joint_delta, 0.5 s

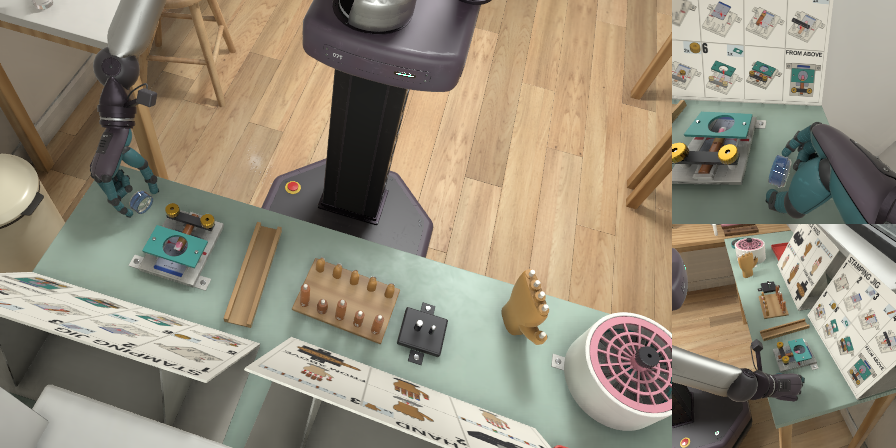R joints 101 88 51 90 -20 22 -41, 407 -324 26, 15 49 -86, 95 -31 -1, 32, tips 15 14 124, 15 79 126, 6 44 74, -10 40 66, -21 39 60. Torso joints 746. Base. Camera 909 142 942, -53 -10 -84, -29 95 7

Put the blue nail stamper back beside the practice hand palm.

R530619558365562702463501t500499500i500500500m500500500r500500500l500500500
